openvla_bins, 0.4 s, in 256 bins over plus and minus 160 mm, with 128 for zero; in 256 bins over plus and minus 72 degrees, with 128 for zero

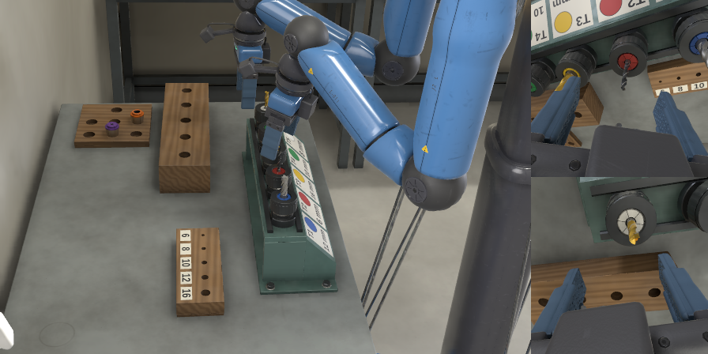R -43 -181 1664, -7 83 55, 14 55 -82, 77. L 25 -70 1422, -19 72 66, -42 55 -72, 78. Base. Camera 947, 4 -84 -54

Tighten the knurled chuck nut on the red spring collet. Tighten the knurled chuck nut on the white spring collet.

79 131 146 128 129 126 254 128 93 108 144 121 141 255 128 128 128
